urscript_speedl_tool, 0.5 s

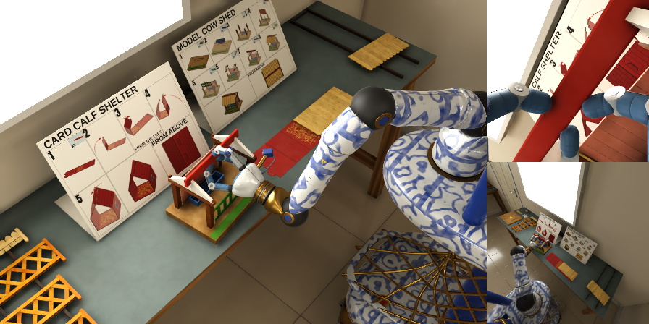R -79 1043 940, -81 -18 55, -16 98 10, 29, tips 0 -24 133, 18 12 131, -18 12 131. Base. Camera 1207, 0 75 66, 100 0 0

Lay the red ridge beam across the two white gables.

speedl(in_tool([0.000, 0.000, 0.000, 0.00, 0.00, 0.00]), a=5)
rq_move(161)
set_thumb([0.000, -0.027, 0.009])
set_index([0.027, 0.015, 0.012])
set_middle([-0.028, 0.015, 0.012])
set_base([0.000, 0.000, 0.000])
